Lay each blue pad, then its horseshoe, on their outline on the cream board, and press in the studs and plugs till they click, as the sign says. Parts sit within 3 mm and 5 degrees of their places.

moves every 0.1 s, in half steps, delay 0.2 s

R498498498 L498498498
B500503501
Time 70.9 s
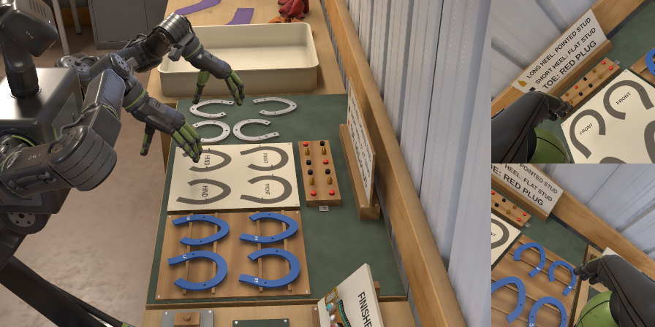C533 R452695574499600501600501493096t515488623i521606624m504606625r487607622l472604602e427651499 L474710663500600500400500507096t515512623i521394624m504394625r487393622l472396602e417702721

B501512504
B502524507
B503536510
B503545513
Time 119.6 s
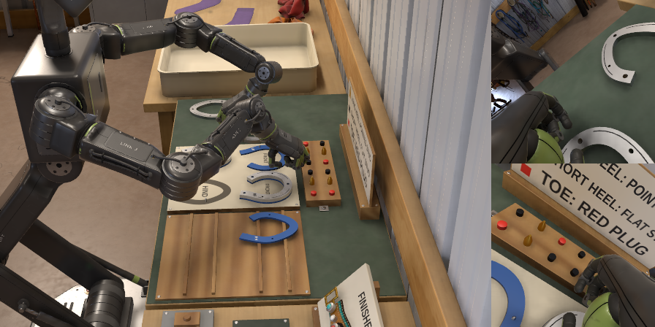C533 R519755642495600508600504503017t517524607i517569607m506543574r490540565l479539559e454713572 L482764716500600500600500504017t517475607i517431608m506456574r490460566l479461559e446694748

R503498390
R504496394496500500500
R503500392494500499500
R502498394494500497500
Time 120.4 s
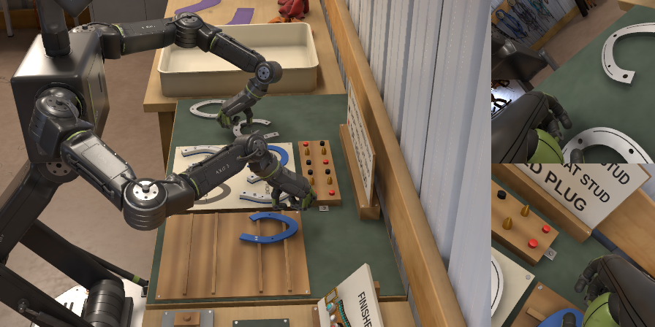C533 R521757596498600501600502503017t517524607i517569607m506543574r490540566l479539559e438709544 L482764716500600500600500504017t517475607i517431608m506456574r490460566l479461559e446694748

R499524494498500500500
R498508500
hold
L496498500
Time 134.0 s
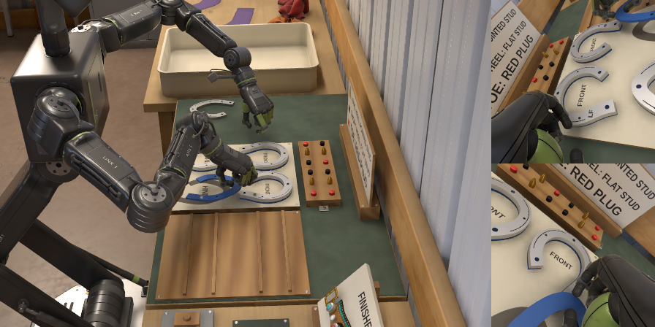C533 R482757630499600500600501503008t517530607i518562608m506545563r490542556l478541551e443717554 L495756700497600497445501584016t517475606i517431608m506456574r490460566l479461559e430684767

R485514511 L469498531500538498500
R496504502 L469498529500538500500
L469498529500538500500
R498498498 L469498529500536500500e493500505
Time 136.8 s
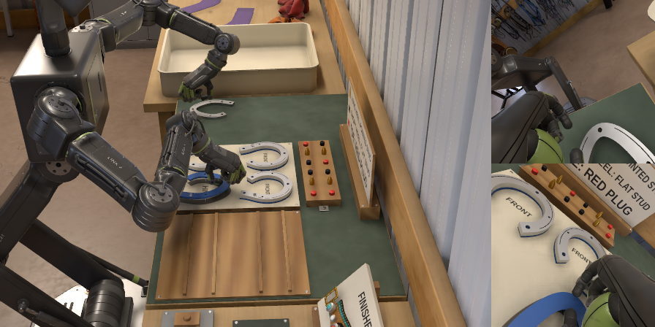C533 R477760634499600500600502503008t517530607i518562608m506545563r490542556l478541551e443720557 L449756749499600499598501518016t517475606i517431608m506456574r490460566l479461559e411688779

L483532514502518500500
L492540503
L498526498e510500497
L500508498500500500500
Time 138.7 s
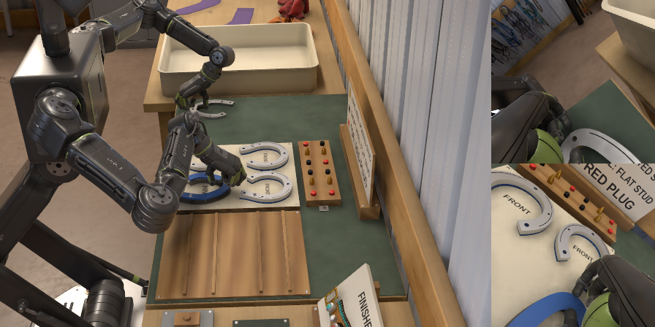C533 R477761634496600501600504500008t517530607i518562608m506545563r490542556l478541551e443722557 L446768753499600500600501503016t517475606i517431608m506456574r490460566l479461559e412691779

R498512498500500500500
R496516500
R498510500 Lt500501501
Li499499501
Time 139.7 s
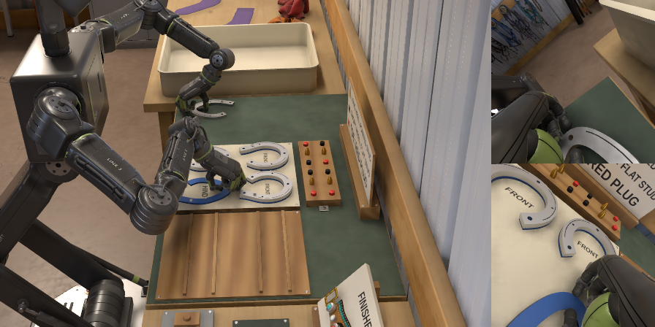C533 R477765634495600501600505500008t517530607i518562608m506545563r490542556l478541551e442722557 L446769753499600500600501503014t517474607i517433607m506456574r490460566l479461559e412691779

R498496500 Li501505500
R498490500t500499500i500503500m500499502r500499502l500499501 Lt500502500i500500501
R498472498m500499506r500499504l500499503 Lt500498499i500503499m500500499r500500499l500500499
R501452494t500501499m500498507l501498506 Lt501493497i501507497m500500497r500500497l500500497
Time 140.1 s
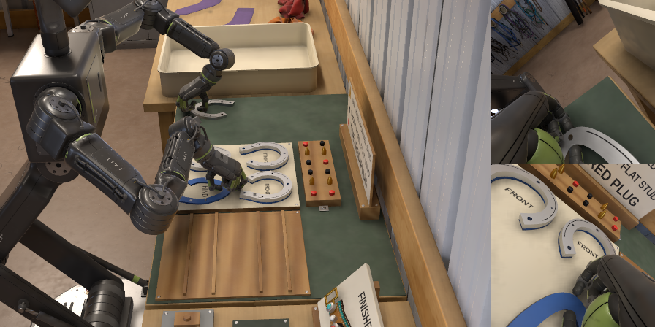C533 R477765634495600501600505500014t518526607i518566608m506545563r490542556l478541551e443722557 L446769753499600500600501503009t517471606i518438607m506456574r490460566l479461559e412691779

R509442473m500500506r500499506 Lt501489495i502509495
R519440446m500500505l500500502 L498498500i502510495m500500497r500500497l501500497
R528452422m500501504r500499505l500500502 L498478500t501488495i502512495m500500497r500500497l501499498
R533472407500498498500r500500502e455460425 L498456498m500500497r500500497l501499498
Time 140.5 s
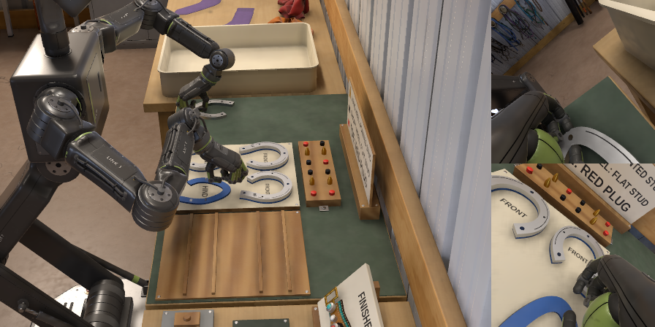C533 R479755630496600501600504500013t518527606i518567608m506543571r490541562l479539556e442716553 L446769753499600500600501503008t518470606i518437607m506456571r490460563l479461557e412691779

R536486399r500500502l501499503 L501438488500492498500m500500497r500500497l500500498
R536494397500500498500l501500502 L504436476500484498500t500490495i502510496m500500497r500500497l500500498
R536498395500500496500 L507450465500474500500t500491495i502509496m500500497l500500498
R536500395 L510472455500468502500t500489494m500500497r500499498l500499498
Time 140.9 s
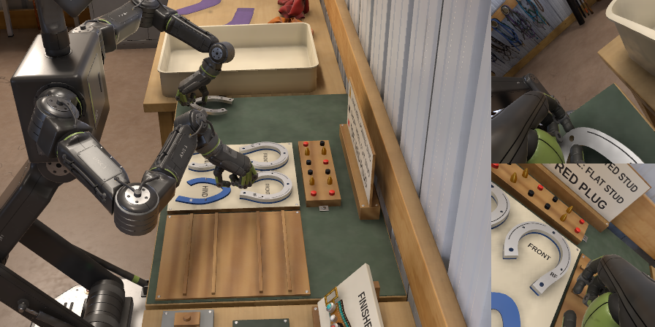C533 R486749610496600501600504501013t518527606i518567608m506544574r490540566l479539559e431709537 L447759751500600500600500507008t518470607i518438607m506456567r490460560l479460554e409688780

R536498395498498498500 L513488451500464500500i501511495m500500497
R538498397498498498500 L513494451500462500500t500488493i501511494m500499498r500499498l500499499
R538498397 L511496451500460500500r499499499
R534498399500500498500e466476479 L511498449500462500500l500499499e511496495
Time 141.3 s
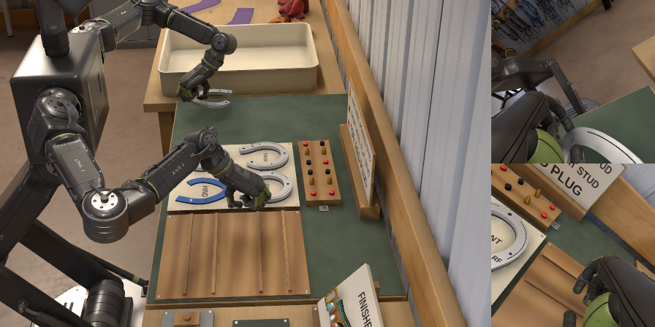C533 R495749588498600500600502502013t518527606i518567608m506544574r490540566l479539559e419704528 L449754742500600500595500531008t518470607i518438608m506456564r490459558l479459552e412688779

R534498401498500496500 L511498449500462498500
R533500409 L513496449500462498500r500498499
R523510434 L511498451500462500500
R512518461 L513498451500462500500
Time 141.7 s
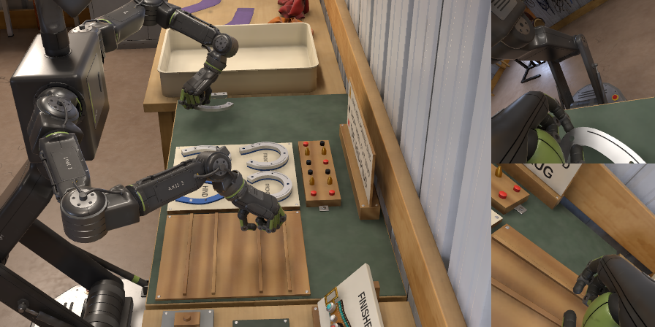C533 R503749566500600500600500502013t518527606i518567608m506544574r490540566l479539559e413700524 L452754731500600500582500557009t519470607i518438608m506455563r490459557l478458551e414688778

R504514484 L513498453500462498500
L511496451500462498500
R498498500 L511496451500462500500
L511496451500462500500e506494499
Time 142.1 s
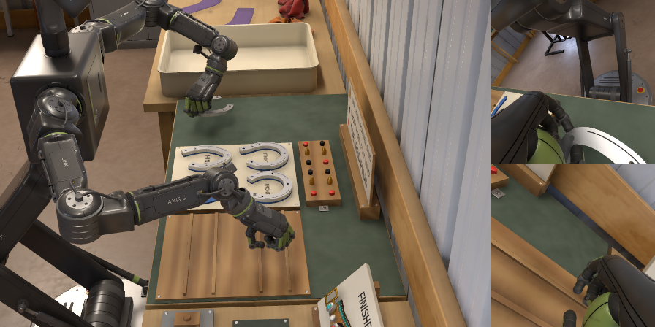C533 R506753559500600500600500502013t518527606i518567608m506544574r490540566l479539559e413700524 L455755720500600500562500578009t519470607i518438608m506455563r490457556l478458551e415688777

L511498453500462498500
L511498451500462498500
L511498451500460500500
L513496451500460500500
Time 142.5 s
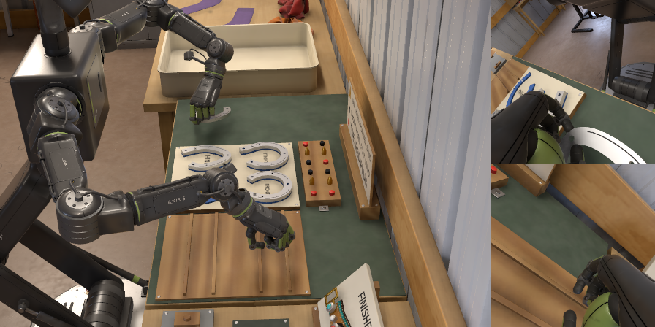C533 R506753559500600500600500502013t518527606i518567608m506544574r490540566l479539559e413700524 L458755709500600501537500593009t519470607i518438608m506455563r490457556l478458551e416688777

L513496453500462498500
L511496451500462498500e515492491
L511498451500462500500e519486488
L511498453500462500500t498488493i502511495
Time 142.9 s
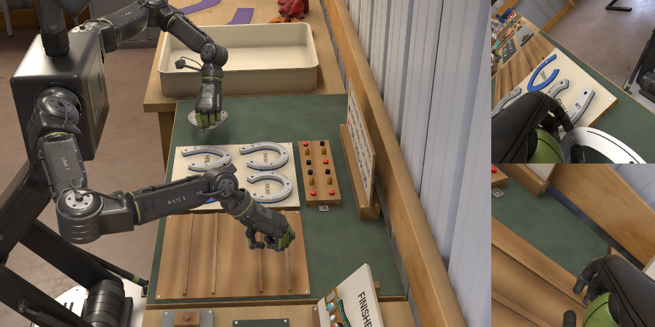C533 R506753559500600500600500502013t518527606i518567608m506544574r490540566l479539559e413700524 L461755698500600501508500600009t519470607i518438608m506455563r490457556l478458551e419687775

L511498451500462500500
R498494500500498498500 L511496451500462500500
L511498453500460500500
R498498502500500500500 L511498453500460500500
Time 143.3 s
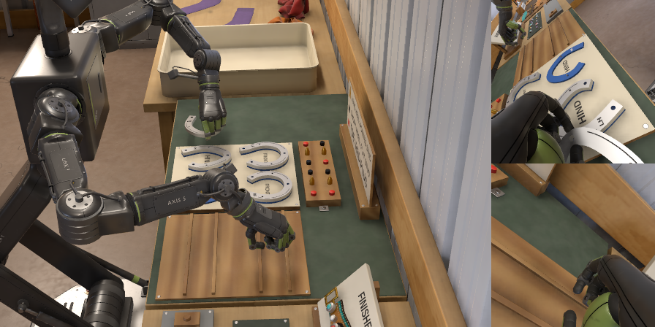C533 R506752559500600500600500502013t518527606i518567608m506544574r490540566l479539559e412701524 L464755687500600500480500598009t518470607i518438608m506455563r490457556l478458551e424684771

L511498453500460500500
L513498453502460500500
L513498453502460500500
L513496451500460500500
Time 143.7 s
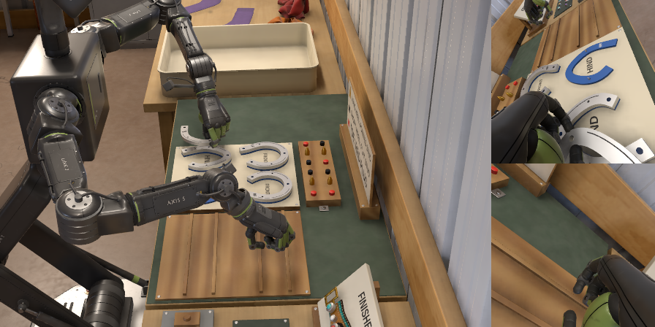C533 R506753559500600500600500503013t518527606i518567608m506544574r490540566l479539559e412701524 L467755676500600500453500588009t518470607i518438608m506455563r490457556l478458551e433683765

L513496451500460500500
L513496453500462500500
L513498453500462500500
L513498453500460500500
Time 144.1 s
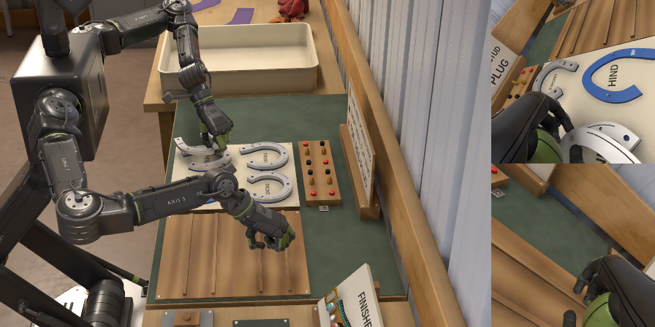C533 R506753559500600500600500503013t518527606i518567608m506544574r490540566l479539559e412701524 L470755665500600500429499571009t517470607i518438608m506455563r490457556l478458551e442688755

L513498453500460500500
L513498451500462500500e539512425
L511498453500462500500e536506421
L511496453502462498500
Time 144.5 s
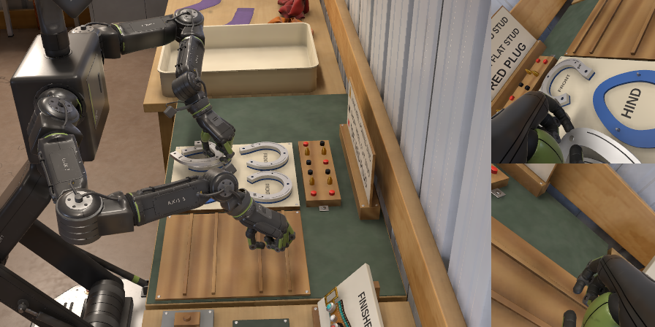C533 R506753559500600500600500503013t518527606i518567608m506544574r490540566l479539559e412700524 L474755654499600500412500547009t517470607i518438608m506455563r490457556l478458551e451692740

L513498453502462498500
L513498453500462500500
L512500455500464500500
L510504459500466500500
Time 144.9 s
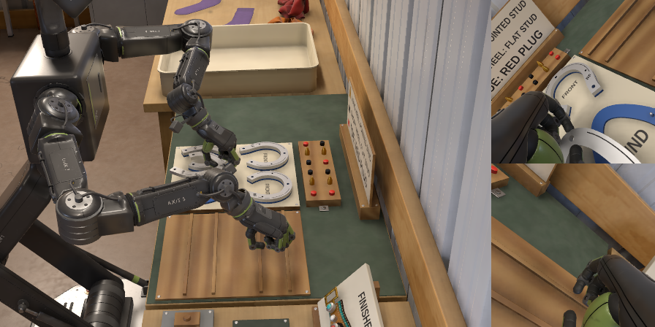C533 R506753558500600500600500503013t518527606i518567608m506544574r490540566l479539559e412701524 L477755643500600500402500520009t517470607i518438608m506455563r490457556l478458551e457694723

L505520470500476500500
L501530486500488500500e501516470
L500520498500494500500
hold
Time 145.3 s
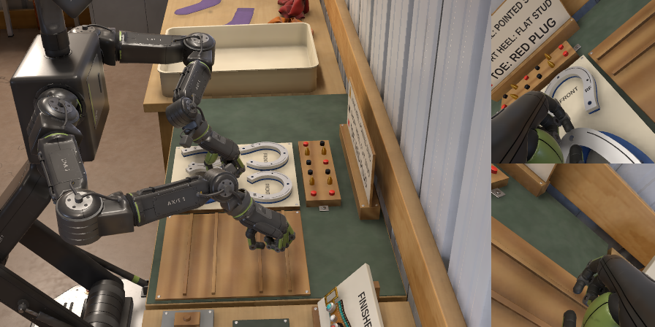C533 R506753558500600500600500503013t518527606i518567608m506544574r490540566l479539559e412701524 L478758635500600500400500499009t517470607i518438608m506455563r490457556l478458551e458698711

L498498502
hold
hold
hold
R498496502 L500496504
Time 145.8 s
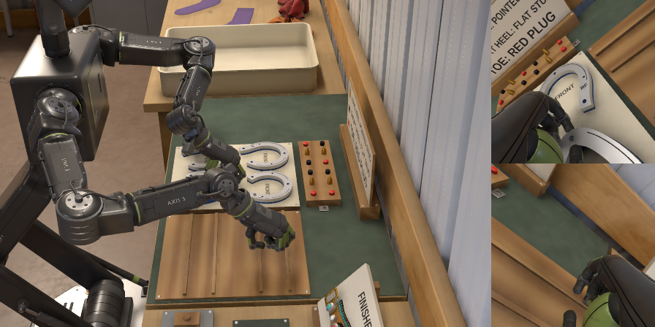C533 R506753559500600500600500503013t518527606i518567608m506544574r490540566l479539559e412701524 L479760635500600500400500497009t517470607i518438608m506455563r490457556l478458551e458699711

R498496504
L498496504
hold
hold
L498498502
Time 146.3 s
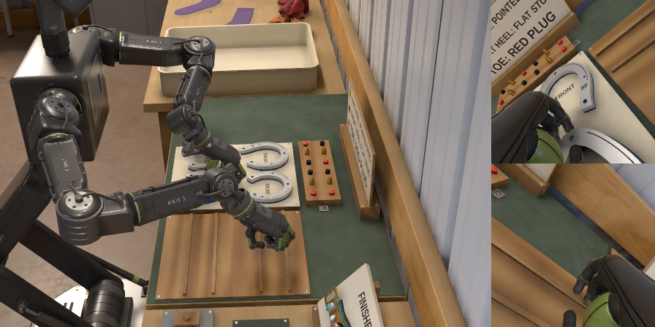C533 R506752559500600500600500503013t518527606i518567608m506544574r490540566l479539559e412701524 L479760635500600500400500497009t517470607i518438608m506455563r490457556l478458551e458699711

L498498502498500502500
L500500502497502506500
L500502500495502508500
L502502500495500510500
L500502500497500508500
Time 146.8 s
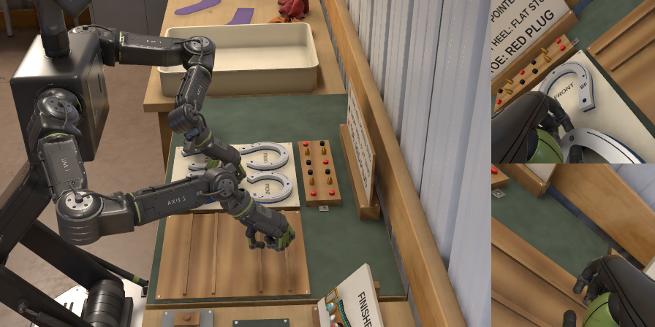C533 R506752559500600500600500503013t518527606i518567608m506544574r490540566l479539559e413701524 L479761635497600499400497498009t517470607i518438608m506455563r490457556l478458551e458699712

L498502502
L498506502
L498512502
L498512502
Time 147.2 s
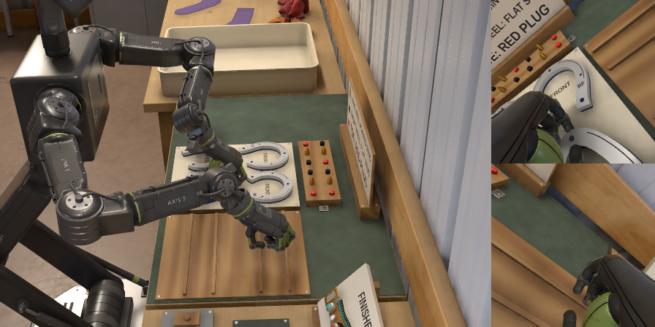C533 R506752559500600500600500503013t518527606i518567608m506544574r490540566l479539559e413701524 L479762635494600497400494498009t517470607i518438608m506455563r490457556l478458551e457700713

L498506502
hold
hold
Lt499494496i501506497
L498498502t500500501i500501500
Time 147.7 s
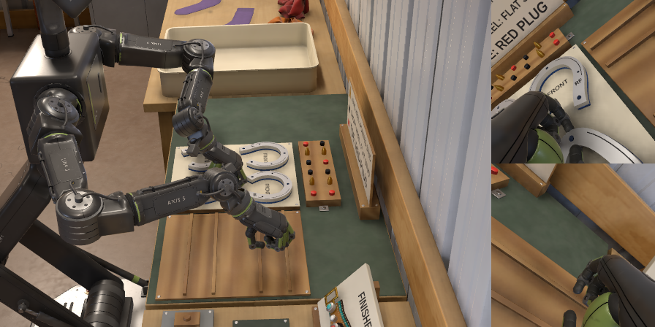C533 R506752559500600500600500503013t518527606i518567608m506544574r490540566l479539559e413701524 L479764635494600497400494498009t517470607i518438608m506455563r490457556l478458551e457701713

Lt500502500i500498500
L500496502t500505501i500496500
Lt500505501i500495500
L500490502t500503499i499496500m500500502r500501501l500501501
L501474506t500500499m500501506r500501502
L509456513500498498500m500500506r500502506l501502505
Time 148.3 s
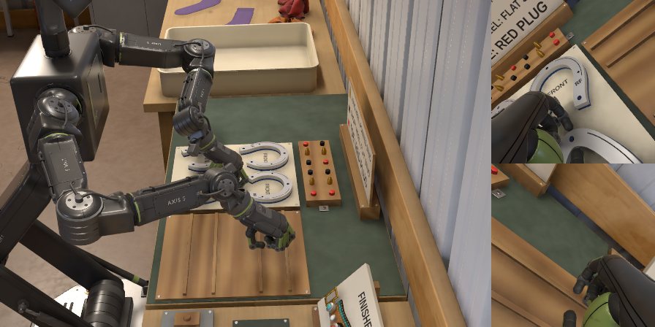C533 R506752559500600500600500503013t518527606i518567608m506544574r490540566l479539559e413701524 L479763635493600497400493498017t517476608i518433608m506455563r490457556l478458551e457701713

L531456533500494498500t500499499m500500506r500501504l500501504e501468526
L553466553500492498500m500500505r500502504l501501506
L566480567500490498500m500501504r500502503
L573488572502488498500r500501503l501501503
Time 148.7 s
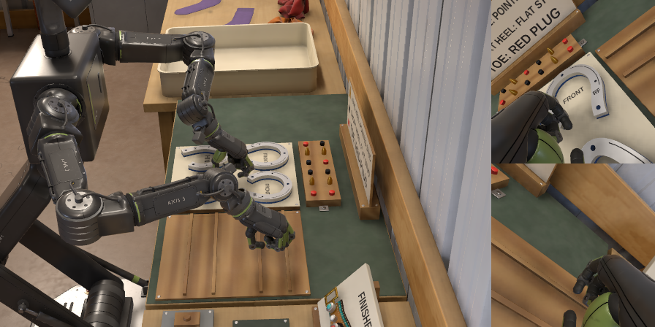C533 R506752559500600500600500503013t518527606i518567608m506544574r490540566l479539559e413701524 L486755642495600498400495494016t517475607i517432608m506456571r490460561l478460556e457695718

L575494574502486498500m500500501
L575498574500486496500m500500501r500499502l500500501e490492537
L573498573500488496500
L575496574502486496500
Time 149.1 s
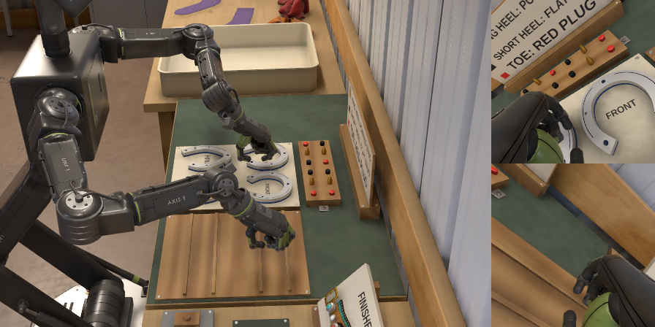C533 R506752559500600500600500503013t518527606i518567608m506544574r490540566l479539559e412700524 L503754657496600498401496484015t517474606i517432608m506457574r490461565l479461559e455694728

L575500574502486498500
L575498574500488498500
L573498573500488496500
L571500571502488496500e502498496
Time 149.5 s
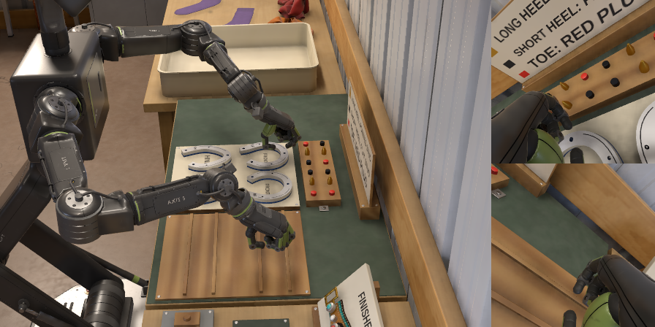C533 R506752559500600500600500503013t518527606i518567608m506544574r490540566l479539559e412700524 L520754673497600499403497475015t517474606i517432608m506457574r490460565l479461559e454694732

L562508562502488496500
R498496502 L549516549500490496500
L526528527
L505534509
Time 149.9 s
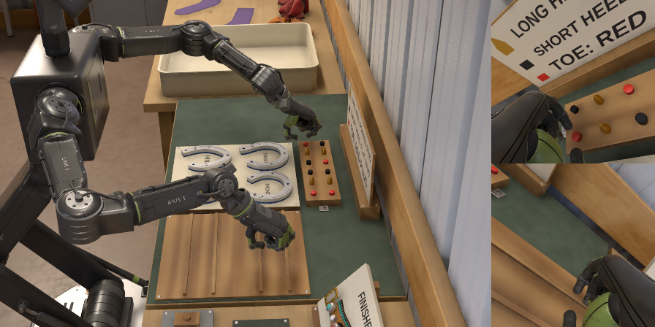C533 R506752559500600500600500503013t518527606i518567608m506544574r490540566l479539559e412700524 L534756687499600500406499467015t517474606i517432608m506457574r490460565l479461559e454695731

L498522500
hold
hold
hold
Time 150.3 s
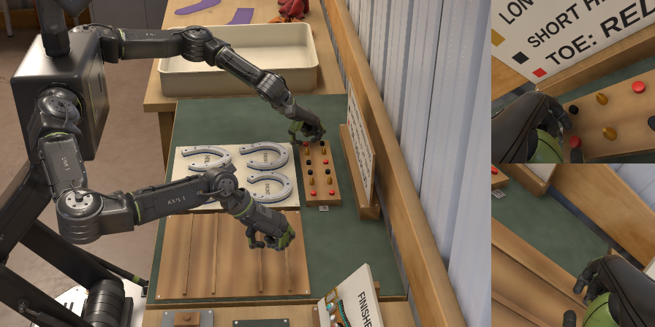C533 R506752559500600500600500503013t518527606i518567608m506544574r490540566l479539559e412700524 L535761688500600500406500466015t517474606i517432608m506457574r490460565l479461559e454698730

L496504502t500495500i501505500
L496508502
L498506502i501505500
Lt500498500i500505500
Li500505500
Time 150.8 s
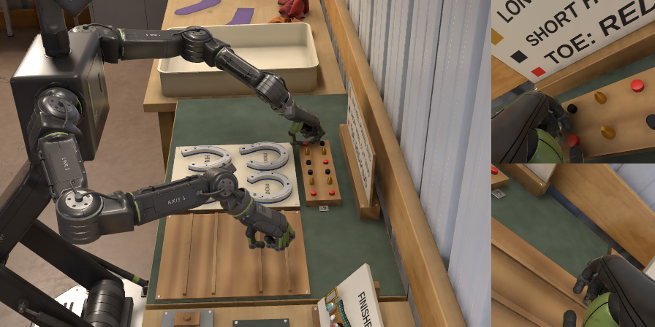C533 R506752559500600500600500503013t518527606i518567608m506544574r490540566l479539559e412700524 L535763688500600500406500466009t517470606i518436608m506457574r490460565l479461559e454699730

Lt500498500i500505500
Lt500497500i501505500
Lt500500499i500501499
Lt501495497i501506496m500500499r500500499l500500499
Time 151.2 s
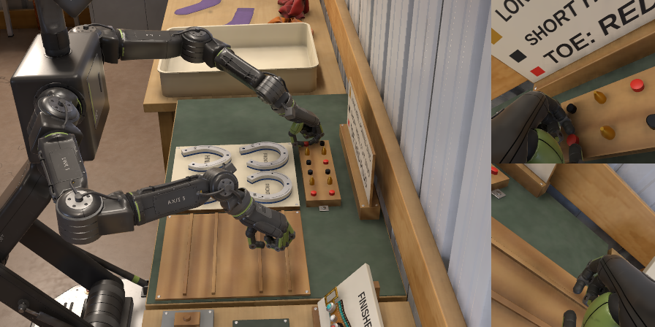C533 R506752559500600500600500503013t518527606i518567608m506544574r490540566l479539559e412700524 L535763688500600500406500466005t517468607i518441609m507457574r490460565l479461559e454699730

Lt502488493i503512492m500500497r500500497l500500497
L498494502t502484492i503515491l501500497
L496486502i501515490m500500497r500500497
L496468502t502484492i498516490m500500497r500500497l501499498
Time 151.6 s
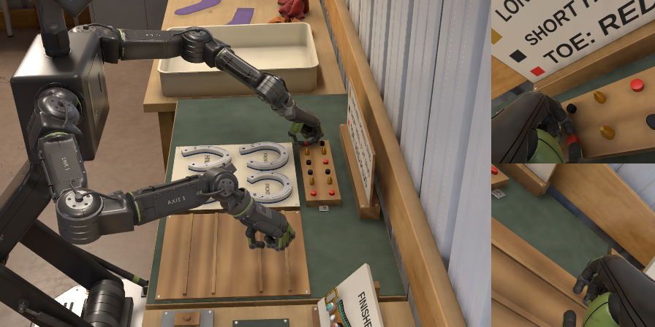C533 R506752559500600500600500503013t518527606i518567608m506544574r490540566l479539559e412700524 L535763688500600500406500466002t518467606i523443608m507457572r490460564l479461558e454699730

L492452497500502500500i501517489m500500497l500500498
L468450477500510500500m500500497r500500497l500500498e499468514
L440460456500518500500m500500497l500500498
L429482449500522500500t503483490m500500497r500499497l500499498
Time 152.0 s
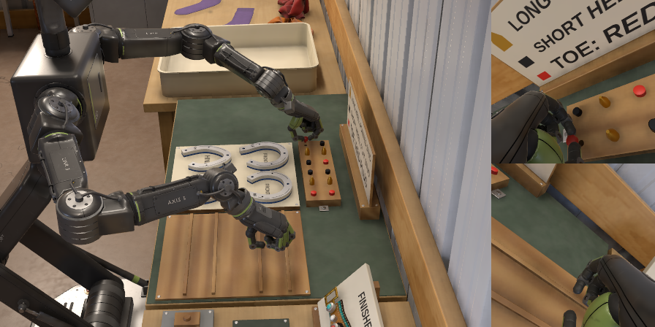C533 R506752559500600500600500503013t518527606i518567608m506544574r490540566l479539559e412700524 L533755687500600500405500468003t517467607i519442609m507457569r490460560l479460555e454694733

L432506451500522500500
L457530472500514502500m500500497l500499498
L483538490
L498524500m500499498r499499499l500499499
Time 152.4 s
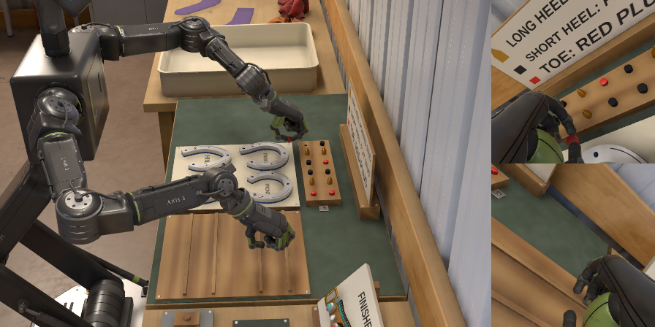C533 R506752559500600500600500503013t518527606i518567608m506544574r490540566l479539559e412700524 L520754676500600500402500483003t517467607i519442609m507457565r490459557l479459553e453694736

L500508502
hold
Lm500499500r500498499
hold
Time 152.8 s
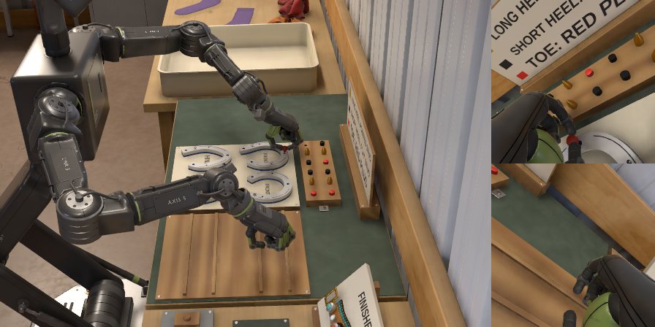C533 R506752559500600500600500503013t518527606i518567608m506544574r490540566l479539559e412700524 L519759675499600500401499483003t517467607i519442609m507456563r490458557l478458551e453696735

L498500500
L500502500
L498506500
L498510502
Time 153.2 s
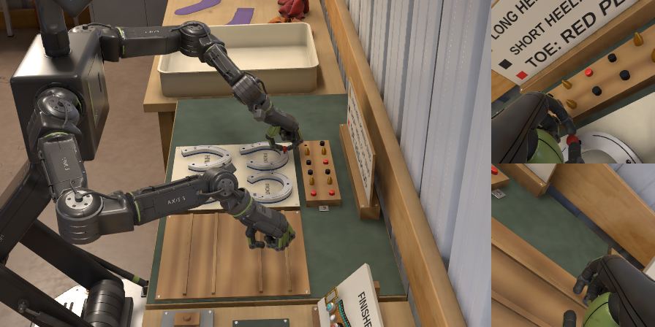C533 R506752559500600500600500503013t518527606i518567608m506544574r490540566l479539559e412700524 L519759675499600500401499483003t517467607i519442609m507455563r490457556l478458551e453696735

hold
hold
hold
L498502502t502491496i501510495
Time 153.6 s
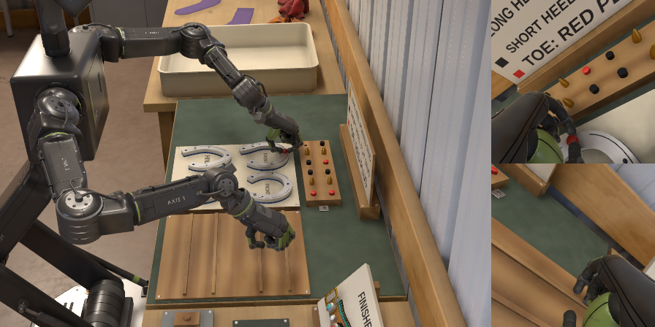C533 R506752559500600500600500503013t518527606i518567608m506544574r490540566l479539559e412700524 L519761675499600500401499484003t517467607i519442609m507455563r490457556l478458551e453697735

L498506502t499500500i500501500
Lt500502500i500498500
Lt500505501i500495500
L500500504t500505500
L500494502t500502500e502490498
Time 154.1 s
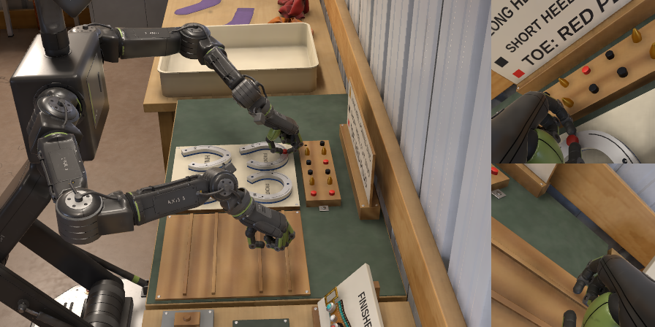C533 R506752559500600500600500503013t518527606i518567608m506544574r490540566l479539559e412700524 L519761675500600500401500483005t517468607i519441609m507455563r490457556l478458551e453698735

L498484502t500499499i499497499m500501504r500501502l500501502
L496478502i499499499m500502507r500502506l500501503
L498482504m500502508r500501504
L498492502i499500500m500500506r500503504l501501505
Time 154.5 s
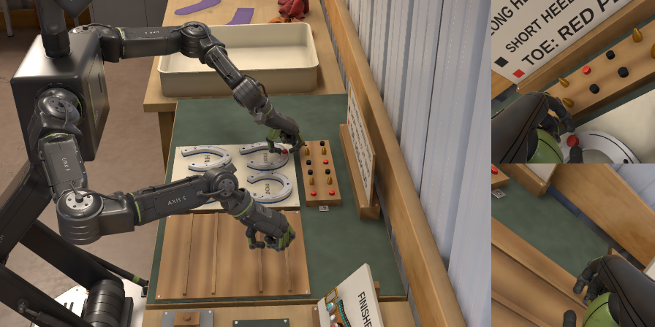C533 R506752559500600500600500503013t518527606i518567608m506544574r490540566l479539559e412701524 L519760675500600500401500483010t517471607i519436608m507456565r490458557l478459552e453696735

Lm500499504r500502504l501501504
Ll501501504
Lt500495500i500505500m500500502r500499504l500501503
hold
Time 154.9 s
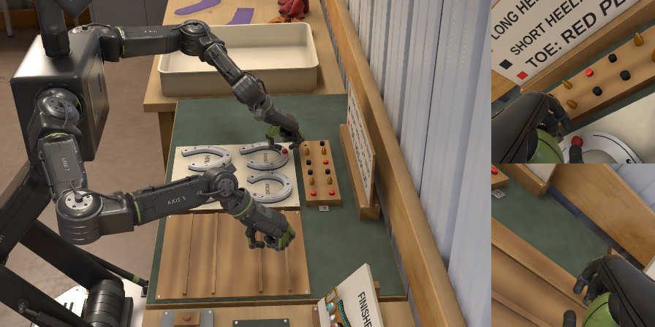C533 R506752559500600500600500503013t518527606i518567608m506544574r490540566l479539559e412701524 L519758675499600500401499483009t517470606i518436608m507456573r490461563l479460558e453696735

Li501505500
Lt500498500i501505500
Li501505500
Lt500498500i500505500
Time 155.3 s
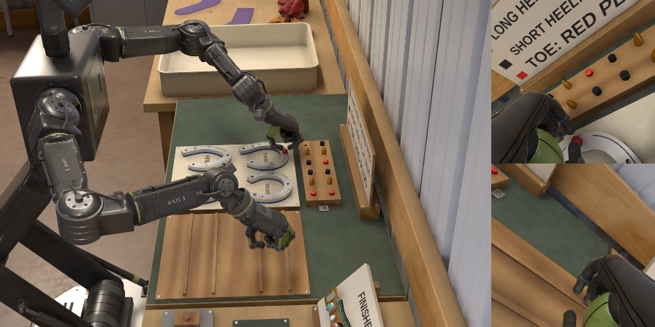C533 R506752559500600500600500503013t518527606i518567608m506544574r490540566l479539559e412701524 L519759675499600500401499483002t517465606i518441608m507457574r490460566l478461560e453696735

Lt500498500i500505500
Lt500497500
Lt500497500
L500504502t500496500i500501499
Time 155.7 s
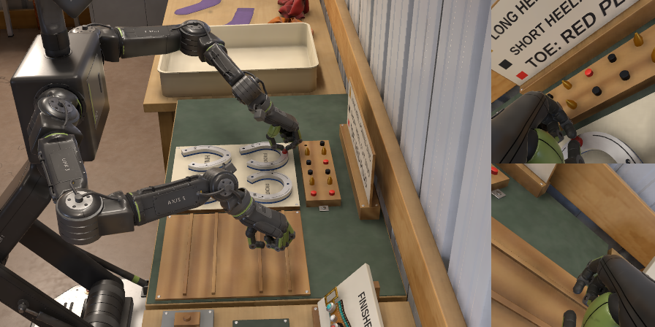C533 R506752559500600500600500503013t518527606i518567608m506544574r490540566l479539559e412701524 L519759675499600500401499483000t517463606i519447608m507456574r490460566l478461560e453696735

L500512504t500496500
L500518504t500500499i500501499
L498524504t501491494i502510494m500500498r500500498l501499498
L498530504t503482488i504519487m500500497r500500497l501500497
